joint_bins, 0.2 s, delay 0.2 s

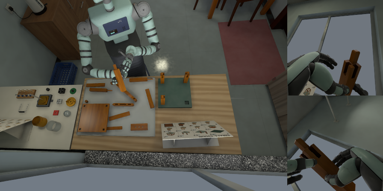R joints 47 32 -64 95 -47 -109 -128, 528 -108 1140, 66 41 64, 26 -91 31, 27, tips 13 19 104, 18 59 105, 4 60 105. L joints 37 12 -41 118 -22 -56 120, 489 -64 1174, 63 -77 -15, -65 -41 -64, 57, tips 13 -5 104, 18 -74 105, 3 -74 105. Torso joints 295. Base. Camera 1063 2 2007, -39 1 -92, 32 94 -12

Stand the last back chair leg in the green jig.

128 128 128 128 128 128 128 40 128 128 128 128 128 128 128 128 128 137 127 126 119 133 124 136 181 128 128 128 128 128 128 128 128 128 128 128 128 128
